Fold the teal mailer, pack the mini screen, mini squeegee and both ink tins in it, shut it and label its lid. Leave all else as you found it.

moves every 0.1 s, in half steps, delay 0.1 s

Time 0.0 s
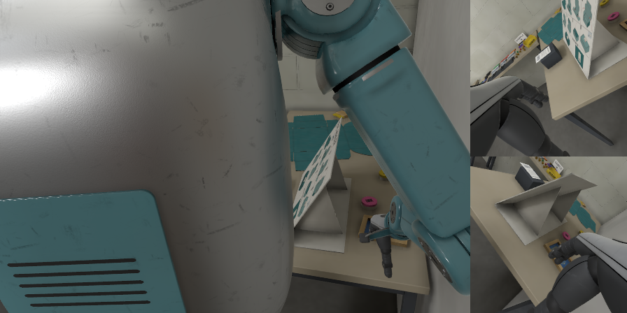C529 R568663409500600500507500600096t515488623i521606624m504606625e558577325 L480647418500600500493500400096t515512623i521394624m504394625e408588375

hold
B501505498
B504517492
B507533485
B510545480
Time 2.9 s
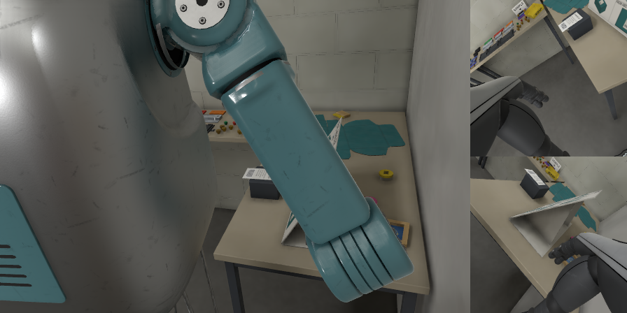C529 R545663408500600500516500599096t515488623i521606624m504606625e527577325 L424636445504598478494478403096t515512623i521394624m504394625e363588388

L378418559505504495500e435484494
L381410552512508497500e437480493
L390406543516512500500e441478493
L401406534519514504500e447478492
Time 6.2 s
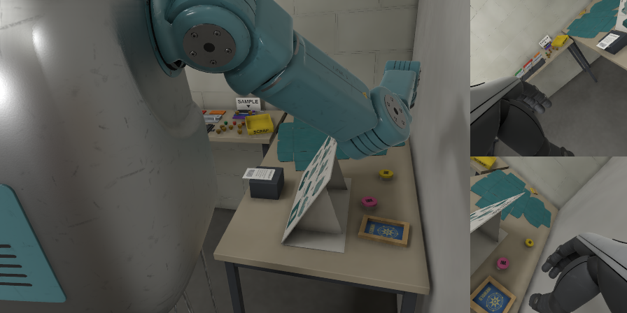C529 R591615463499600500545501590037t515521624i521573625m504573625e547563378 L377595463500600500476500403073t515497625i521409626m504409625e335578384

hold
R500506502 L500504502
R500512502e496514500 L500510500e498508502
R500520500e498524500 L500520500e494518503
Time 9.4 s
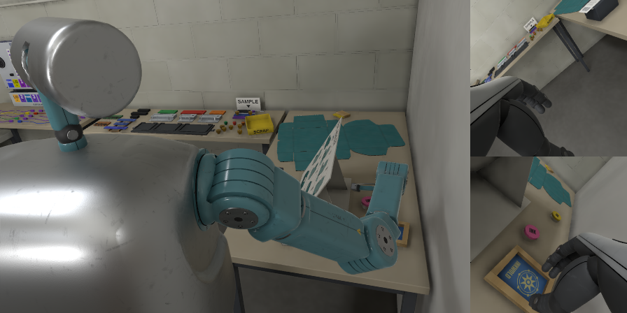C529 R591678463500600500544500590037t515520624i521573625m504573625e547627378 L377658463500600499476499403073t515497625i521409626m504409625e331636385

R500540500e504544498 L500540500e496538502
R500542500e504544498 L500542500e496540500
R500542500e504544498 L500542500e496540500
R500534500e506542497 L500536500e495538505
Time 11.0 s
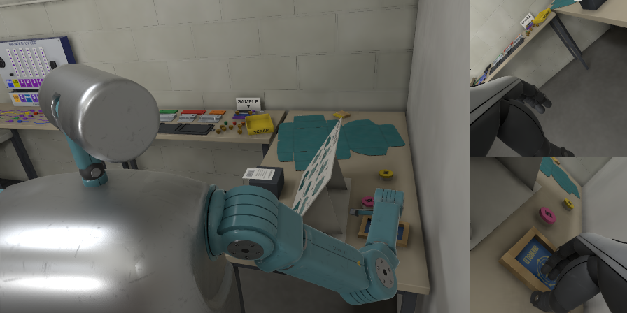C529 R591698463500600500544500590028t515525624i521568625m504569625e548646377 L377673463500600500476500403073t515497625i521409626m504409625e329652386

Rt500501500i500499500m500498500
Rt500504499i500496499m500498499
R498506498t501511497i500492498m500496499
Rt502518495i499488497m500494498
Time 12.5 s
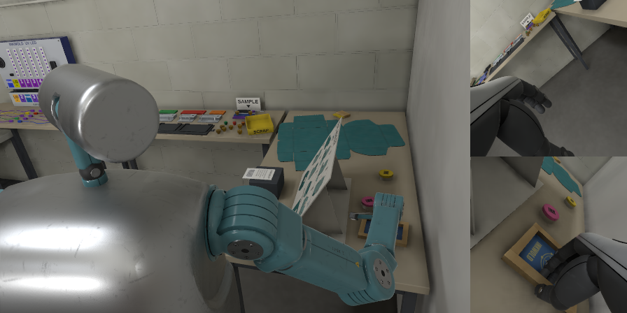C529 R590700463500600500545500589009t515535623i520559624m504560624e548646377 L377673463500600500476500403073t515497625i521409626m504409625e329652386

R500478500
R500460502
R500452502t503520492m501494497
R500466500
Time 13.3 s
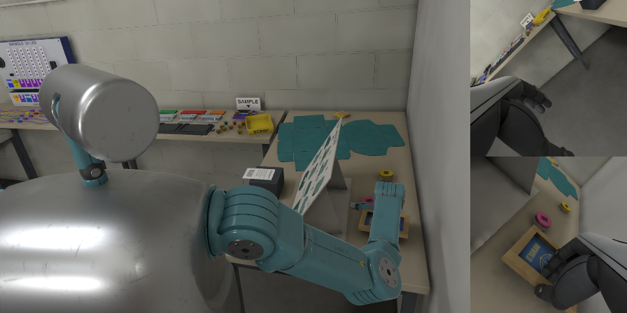C529 R590692462500600499545501589009t515535623i520559624m505560624e550645375 L377673463500600500476500403073t515497625i521409626m504409625e329652386

R451496429502496500500
R437496413502494500500
R434496415500494500500
R427498424500494500500
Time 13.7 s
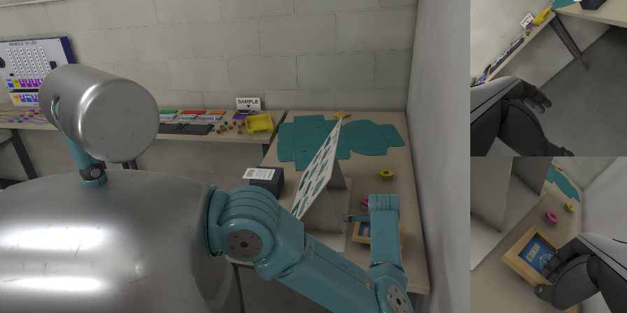C529 R582691450500600500542499591009t515535623i520559624m505560624e549647360 L377673463500600500476500403073t515497625i521409626m504409625e329652386

R419500431500494502500
R413502442498494502500
R406502455498492500500
R401504465500492500500
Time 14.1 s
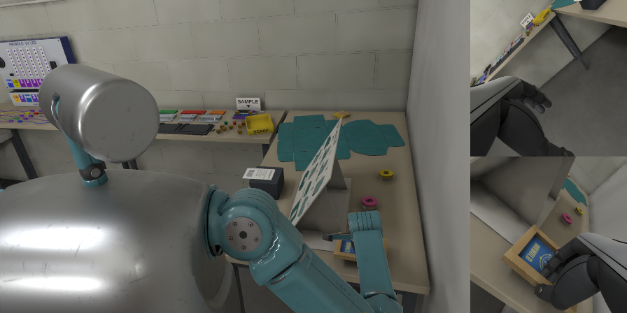C529 R563691435500600500538500593009t515535623i520559624m505560624e543649342 L377673463500600500476500403073t515497625i521409626m504409625e329652386

R398504472500494502500
R397502482500496502500
R396502492498496500500
R396502506498494500500
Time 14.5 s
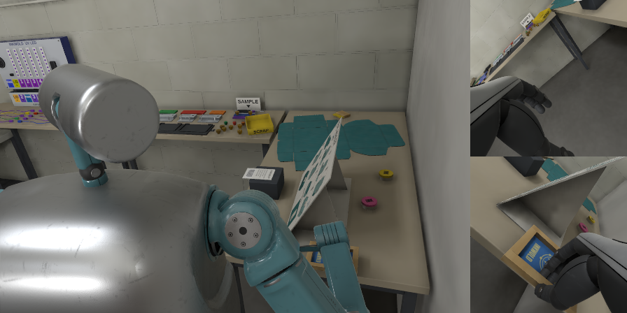C529 R541691429500600501534499594009t515535623i520559624m505560624e533653334 L377673463500600500476500403073t515497625i521409626m504409625e329652386

R397500516e448536522
R398498524500496502500
R399498532500496502500
R400500536500496500500
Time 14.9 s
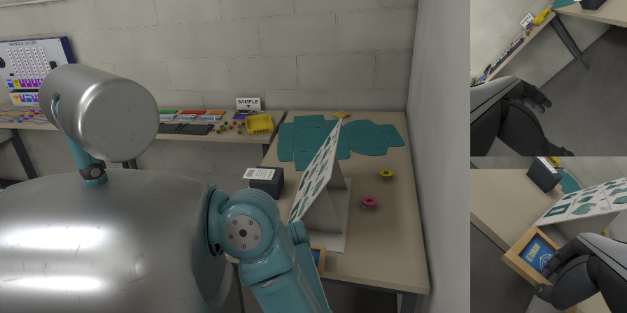C529 R519691433500600500531500595009t515535623i520559624m505560624e522660339 L377673463500600500476500403073t515497625i521409626m504409625e329652386

R402500536500496500500
R401498534500496502500
R402498536500496502500e466516556
R409498549500494500500e491510574
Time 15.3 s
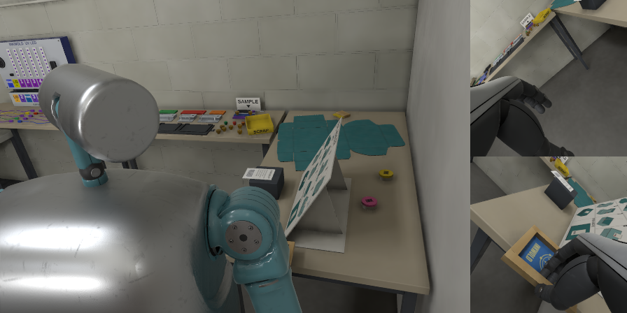C529 R497691441499600500528500596009t515535623i520559625m505560624e510666349 L377673463500600500476500403073t515497625i521409626m504409625e329652386

R423498564500494500500e509504592
R453498580500494502500e514496601
R487496594500494502500e509490596
R512496599500494502500e504486586
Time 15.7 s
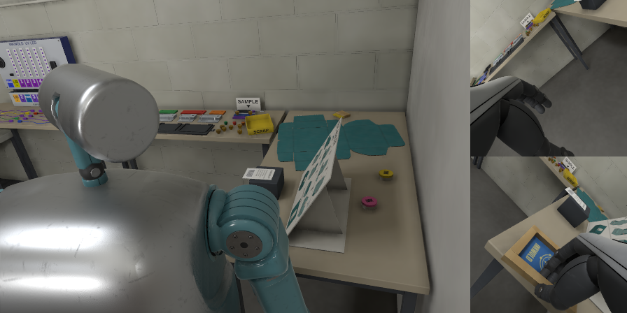C529 R484691456500600500524500597009t515535623i520559625m505560624e510667368 L377673463500600500476500403073t515497625i521409626m504409625e329652386

R526496600502494500500e516478583
R532496601502494500500e530470583
R536494600502494502500t503519493i500485494e526464582
R536494600502494502500
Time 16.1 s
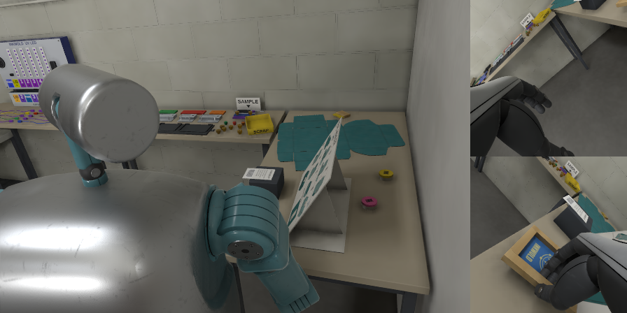C529 R489690477500600500520500598009t515535623i520559625m505560624e513663387 L377673463500600500476500403073t515497625i521409626m504409625e329652386

R533500595502494500500
R525530576500494500500e506468552
R518556552e510476533
R513554525e506490513
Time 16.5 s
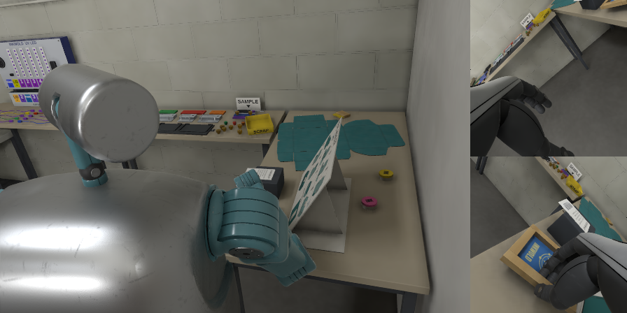C529 R495694495500600499516501599009t516535623i522559625m505560624e515655402 L377673463500600500476500403073t515497625i521409626m504409625e329652386

R505538507
R500520500
hold
hold
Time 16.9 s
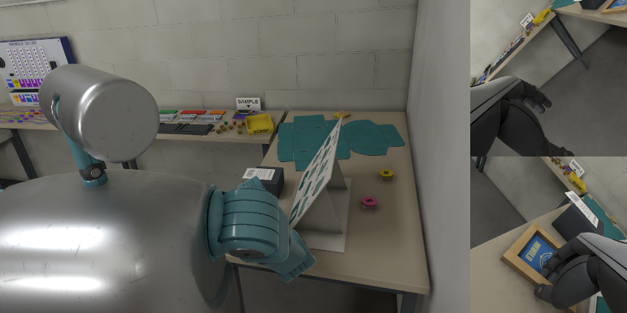C529 R496700497500600500516500599009t516535623i522558624m505560624e515654404 L377673463500600500476500403073t515497625i521409626m504409625e329652386

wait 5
Rt501510497i499493497m500497499
R500502500t500501500i500499500m500499500
Rt500499500i500501500m500501500
Rt500499500i500502500m500502500
Rt500499500i500502500m500503500
Rt500498500i500503500m500503500
Rt500490500i500511501m500509501
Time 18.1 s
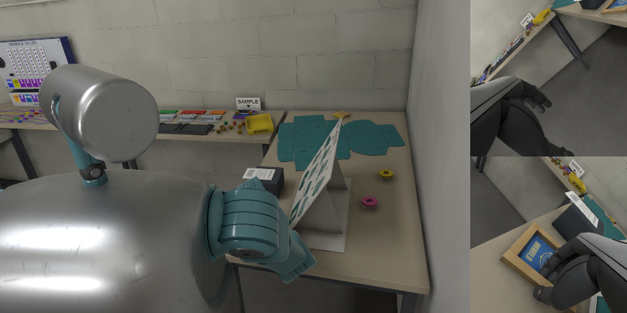C529 R496700497500600500516500599014t515532624i522560624m505562624e515654404 L377673463500600500476500403073t515497625i521409626m504409625e329652386

Rt500485501i500520501m500514501
Rt500482501i499528500m500515501
Rt500481500i499531498m499520500
Rt500485500i498527497m499524499
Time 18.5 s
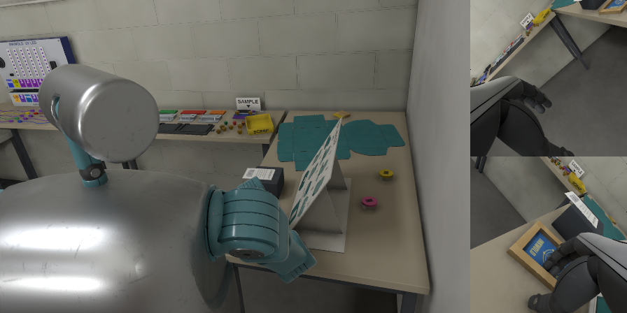C529 R496700497500600500516500599049t515516625i521583625m505577625e515654404 L377673463500600500476500403073t515497625i521409626m504409625e329652386

Ri500507500m499522499
Ri500494502m499516499
Ri501490502m500507499
Ri501492501m500502500
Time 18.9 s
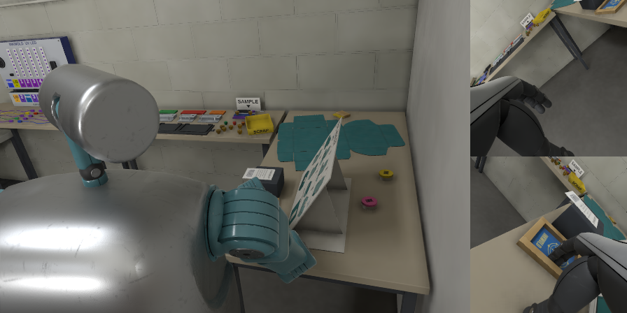C529 R496700497500600500516500599080t515504625i521595625m504601624e515654404 L377673463500600500476500403073t515497625i521409626m504409625e329652386

Ri500494501m500495501
R500480496m500490502
R499440488500498500500i500496500m500490501
R502428466i500499500m500493501
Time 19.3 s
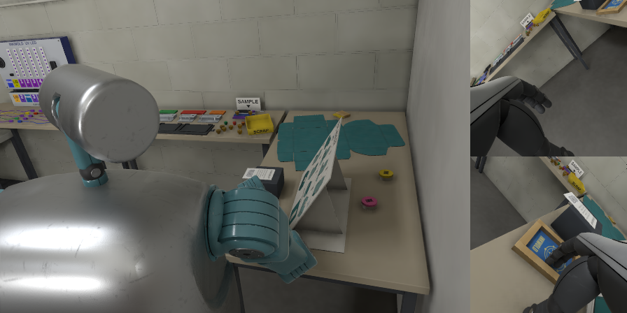C529 R496697497500600500516500599074t515503625i521589626m504595625e515654404 L377673463500600500476500403073t515497625i521409626m504409625e329652386

R506456429i500501500
R509486402i500502500
R510500394
R510504394
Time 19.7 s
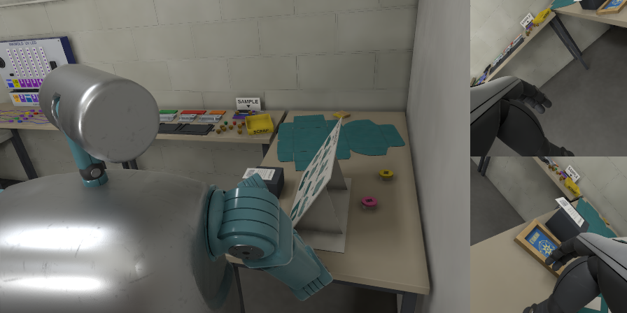C529 R497689481500600501515499599071t515503625i521589626m504590626e522657394 L377673463500600500476500403073t515497625i521409626m504409625e329652386

R512506394
R516508395e542502408
R524508396e545492408
R539506407e549480408
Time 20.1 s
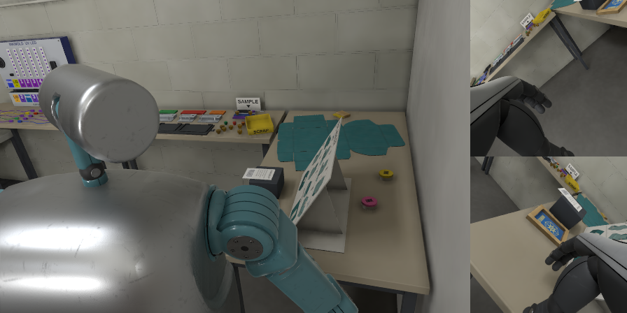C529 R500690459500600501515499599071t515503625i521590626m504590626e529660374 L377673463500600500476500403073t515497625i521409626m504409625e329652386

R559504419498502500500e556466411
R577504436
R591502451500502500500
R598502462
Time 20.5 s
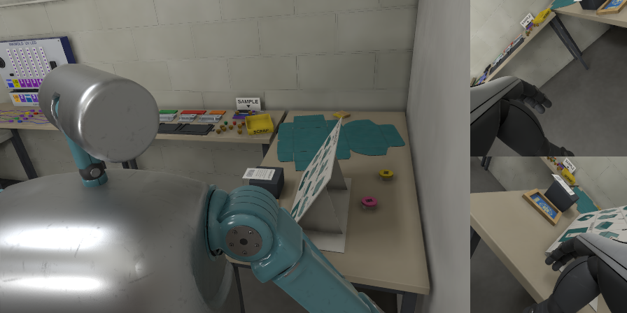C529 R514691443500600500516500599071t515503625i521590626m504590626e541653355 L377673463500600500476500403073t515497625i521409626m504409625e329652386

R601500468500504500500
R602500474
R603500484498502498500
R604500498498502498500
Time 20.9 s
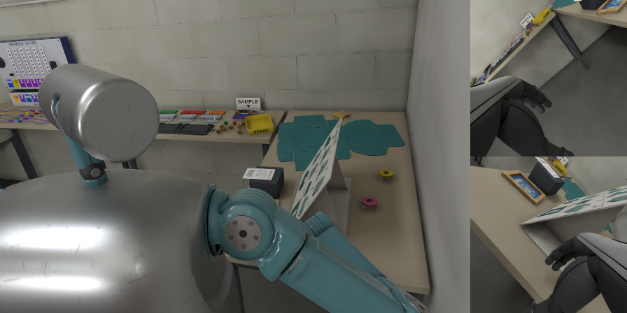C529 R535691436500600501518499598071t515503625i521590626m504590626e553639343 L377673463500600500476500403073t515497625i521409626m504409625e329652386

R604498514
R602498526500502500500
R597498537
R592496545500502500500
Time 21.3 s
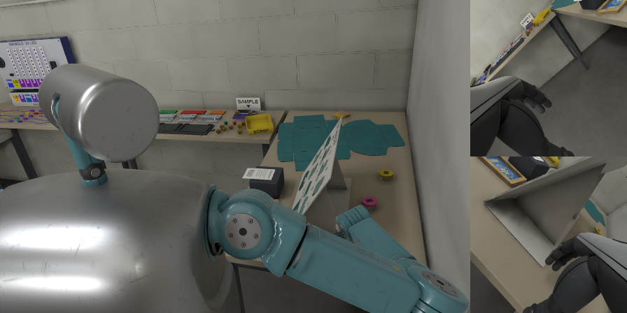C529 R557690440500600500519500598071t515503625i521590626m504590626e561628344 L377673463500600500476500403073t515497625i521409626m504409625e329652386

R589496556500502498500
R582498565502502498500
R573500574
R566500581
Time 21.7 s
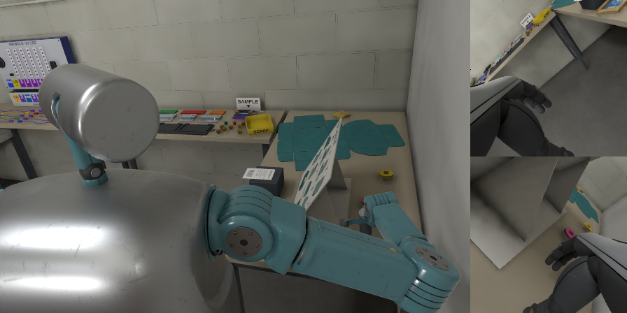C529 R576690452500600500520500598071t515503625i521590626m504590626e563626356 L377673463500600500476500403073t515497625i521409626m504409625e329652386

R561500587
R542500569
R518500534
R505500507
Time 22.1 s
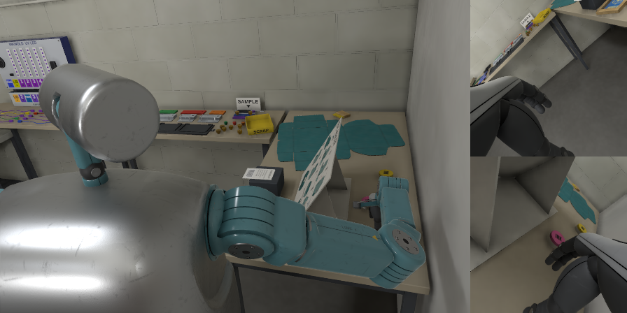C529 R587690468500600500520500598071t515503625i521590626m504590626e559632376 L377673463500600500476500403073t515497625i521409626m504409625e329652386

hold
hold
B504499501
B515495504
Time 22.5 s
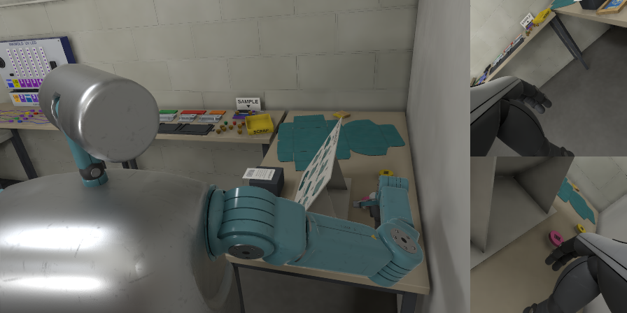C529 R587690468500600500520500598071t515503625i521590626m504590626e559632377 L377673463500600500476500403073t515497625i521409626m504409625e329652386

B530491507
B543488510
B550486512
B550485512
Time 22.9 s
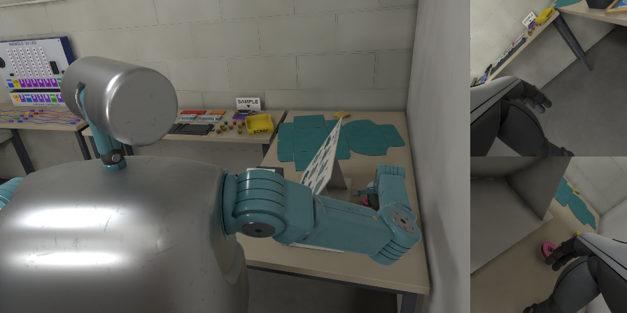C529 R591690485500600501518499598071t515503625i521590626m504590626e563632391 L381673475500600500478500402073t515497625i521409626m504409625e333652395

B545487511
B534490508
R498498498 B519494504
hold
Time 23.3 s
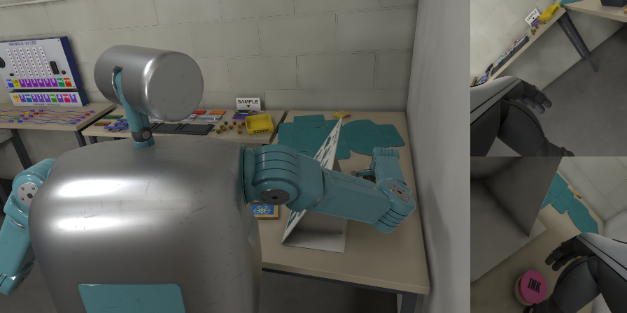C529 R595690508500600500515500599071t515503625i521590626m504590626e571632414 L386674491500600500481500402073t515497625i521409626m504409625e341652410

hold
hold
hold
hold
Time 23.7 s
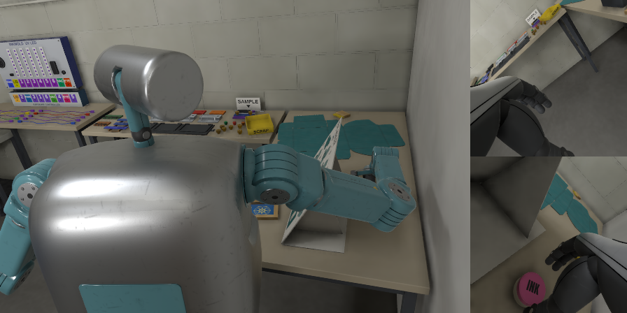C529 R594690507500600501515499599071t515503625i521590626m504590626e572632415 L385673491500600500481500402073t515497625i521409626m504409625e341652411

hold
hold
R500518500t500504500i500496500m500495500
R502536502
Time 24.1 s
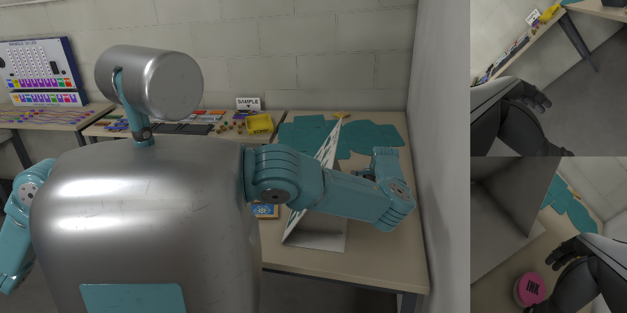C529 R595690507500600501515499599071t515504625i521590626m504590626e572632415 L385673491500600500481500402073t515497625i521409626m504409625e341652411

R500544500t500504500i500496500m500495500
R500540500t500504500i500496500m500495500
R500526500t500504500i500496500m500495500
Rt500504500i500495500m500494500
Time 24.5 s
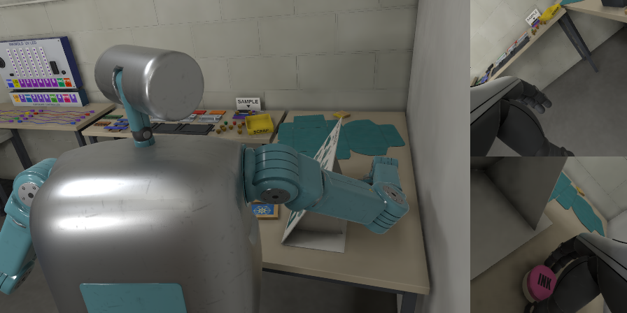C529 R595699507500600500515500599060t515509625i521584626m504583626e569635417 L385673491500600500481500402073t515497625i521409626m504409625e341652411

Rt500504500i500495500m500494500
Rt500504500i500495500m500494500
Rt500504500i500495500m500494500
Rt500504500i500495500m500494500
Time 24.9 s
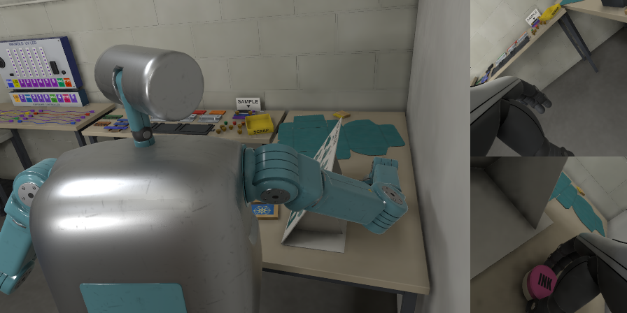C529 R595699507500600501515499599049t515513625i521578626m504576626e568636417 L385673491500600500481500402073t515497625i521409626m504409625e341652411

Rt499500500i500499500m500498499
Rt500507499i500497499m500498498
Rt500513498i500494498m500496498
R500498500t501518498i500491499m500495499
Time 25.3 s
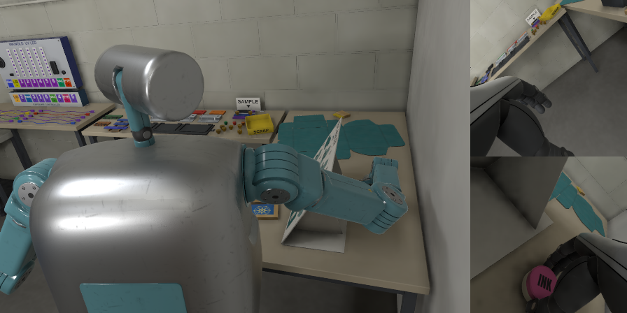C529 R595699507500600500515500599047t515513624i521576625m504575625e568636417 L385673491500600500481500402073t515497625i521409626m504409625e341652411

R500488500t501516498i500491499m501494499
R500474500t501517498i500489499m501493499
R500446500
R500428500i499489498
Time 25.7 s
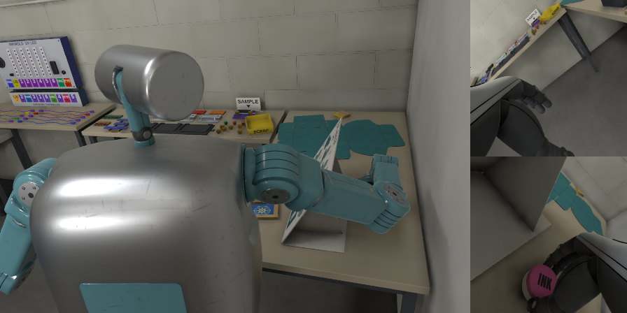C529 R595695507500600500515499599045t515515624i522576625m504574626e569635417 L385673491500600500481500402073t515497625i521409626m504409625e341652411

R500448500
R500480500
hold
hold
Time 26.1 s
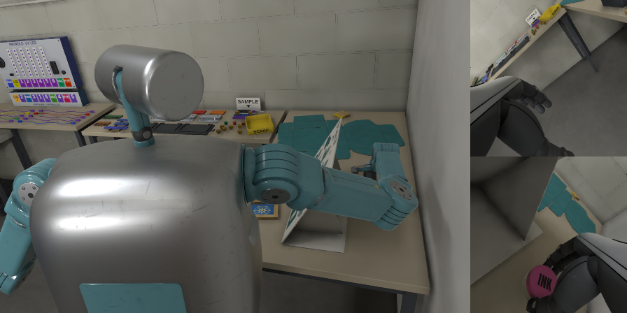C529 R595686507500600500515500599045t515514625i521575625m504574626e572631414 L385673491500600500481500402073t515497625i521409626m504409625e341652411

hold
hold
R498500500
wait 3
Re494508503
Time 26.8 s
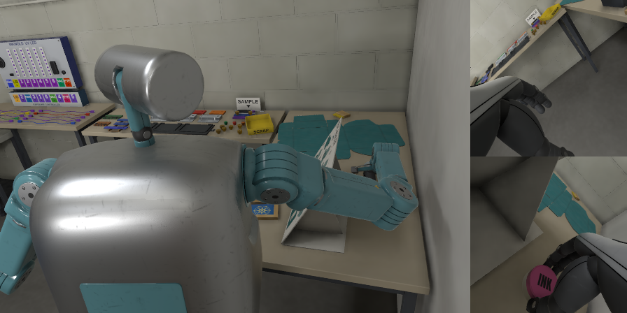C529 R595686507500600501515499599045t515514625i521575625m504574626e572631414 L385673491500600500481500402073t515497625i521409626m504409625e341652411

R500498500e483524506
Re475536509
Re469538512
Re466538516
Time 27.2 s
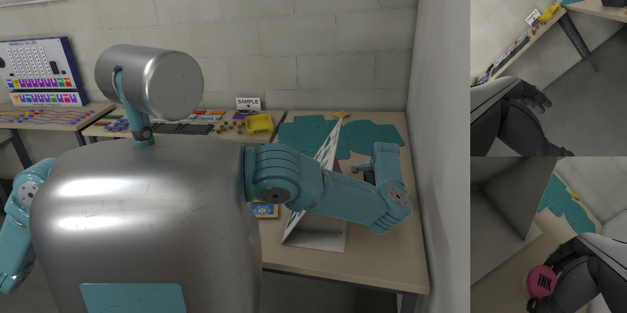C529 R595686507500600501515499599045t515514625i521575625m504574626e569636415 L385673491500600500481500402073t515497625i521409626m504409625e342652411

Re464536520
Re462534523
Re461530527
Re465522524
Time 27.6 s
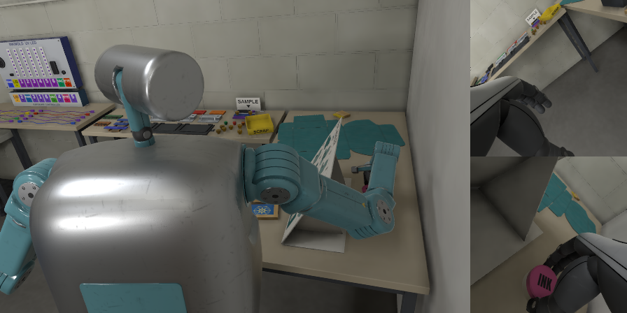C529 R595686507500600501515499599045t515514625i521575625m504574626e561643419 L385673491500600500481500402073t515497625i521409626m504409625e341652411

hold
Rt502517497
hold
R500500500
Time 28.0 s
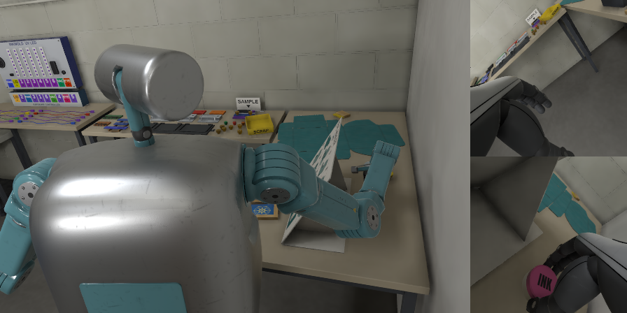C529 R595686507500600501515499599045t515514625i521575625m504574626e557646422 L385673491500600500481500402073t515497625i521409626m504409625e341651411

hold
R491500477
R476498434
R466498403498502500500
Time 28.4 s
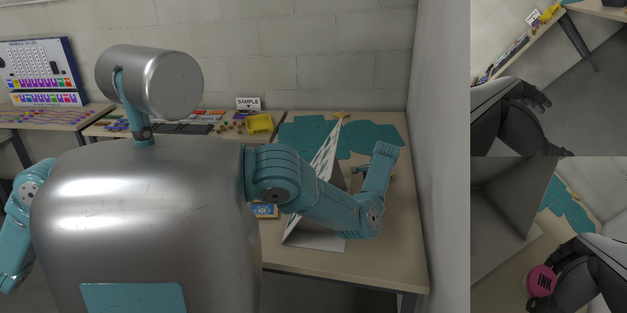C529 R594686506500600500515499599045t516514624i521575625m504574626e557647420 L385673491500600500481500402073t515497625i521409626m504409625e342651411

R463498396
R461498396e476530398
R461500396e468526401
R461500394e464518402
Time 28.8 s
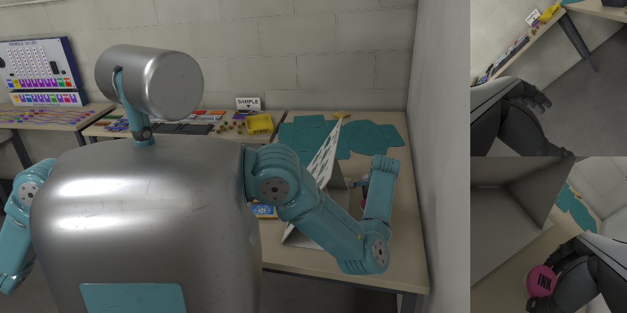C529 R587686484501600500516500599045t516514624i521575625m504574626e554655398 L385673491500600500481500402073t515497625i521409626m504409625e342652411

R461500394
R461500394
R461500396
R463498396
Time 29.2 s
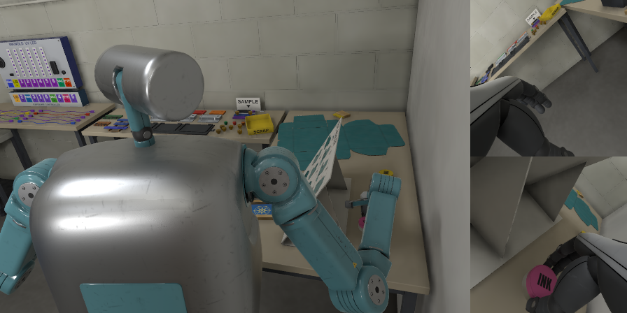C529 R579686462501600500516500599045t516514624i521575625m504574626e545657377 L385673491500600500481500402073t515497625i521409626m504409625e341652411

R463498396e435486413
R470500419
R485500459
hold
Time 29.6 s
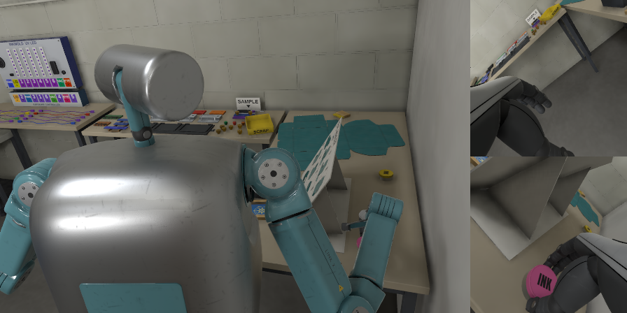C529 R571685441501600500516500599045t516514624i521575625m504574626e532655359 L385673491500600500481500402073t515497625i521409626m504409625e341651411

hold
hold
B499502497
B499507490
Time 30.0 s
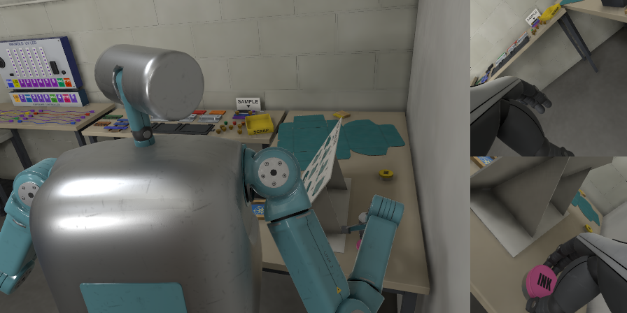C529 R571685440500600500516500599045t516514624i521575625m504574626e532654358 L385673491500600500481500402073t515497625i521409626m504409625e342651411

B500515479
B501522468
B501529458
R498500500 B501536449
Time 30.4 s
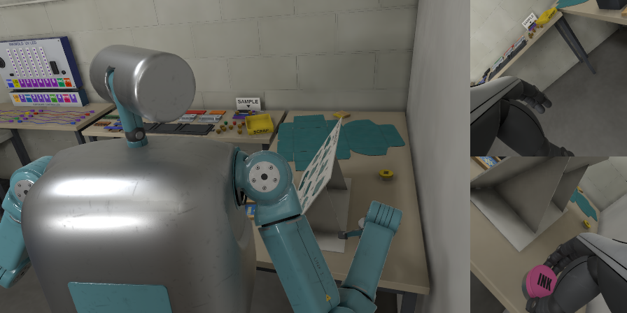C529 R568685433500600500522500598045t516514624i521575625m504574626e524654354 L386673495500600500475500403073t515497625i521409626m504409625e337651418

B501542441
Rt500517497 B501546435
B502549430
B503552426
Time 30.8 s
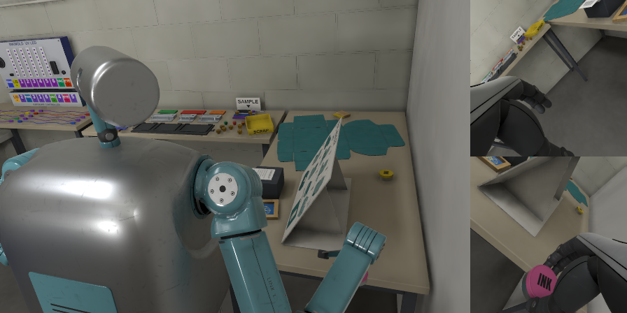C529 R556686414500600500538500592045t516514624i521575625m504574626e499654344 L388673507500600500459500409073t515497625i521409626m504409625e326651440

B503553423
B503553423
B503553424
B503551426
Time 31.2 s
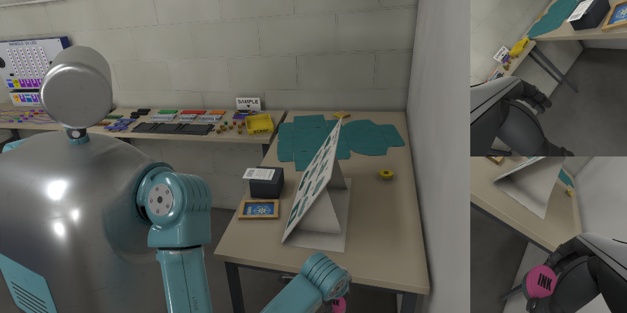C529 R539685395500600500557500583045t516514624i521575625m504574626e464654338 L393673521500600500441500419073t515497625i521409626m504409625e319651472

B502548430
B502544436
B501539444
B501534452
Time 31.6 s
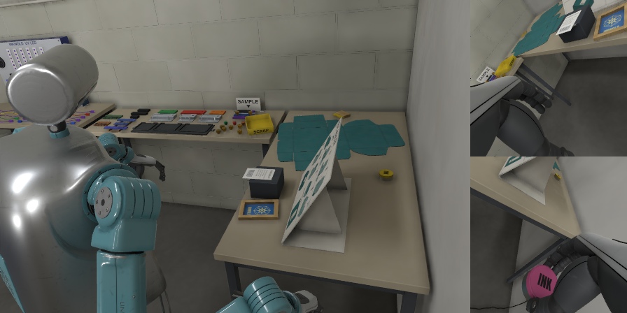C529 R513685378500600500575500566045t516514624i521575625m504574626e431654340 L403673535500600500423500436073t515497625i521409626m504409625e319651502

B500527461
B500520471
R502500498500500502500 B500513481
hold
